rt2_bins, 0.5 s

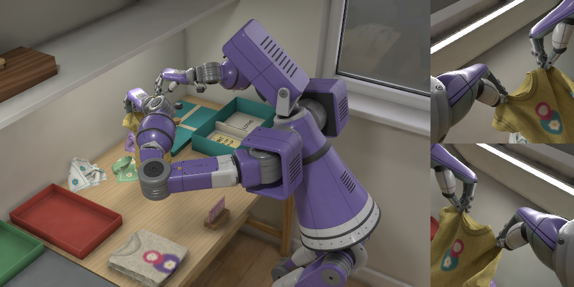R 643 -59 355, 56 22 -80, 74 29 60, 0, tips 15 38 125, 21 49 125, 5 47 126, -12 47 122. L 644 78 356, 58 -19 -79, -75 25 -61, 0, tips 15 -40 125, 21 -54 127, 2 -47 125, -12 -47 122. Base. Camera -459 1295 1281, 44 -70 -55, -85 -53 0

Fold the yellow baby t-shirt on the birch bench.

0 143 128 125 122 139 178 255 128 128 128 128 128 128 128 128 128 128 128 128 143 128 125 130 134 128 255 128 128 128 128 128 128 128 128 128 128 128 128 128 128 128
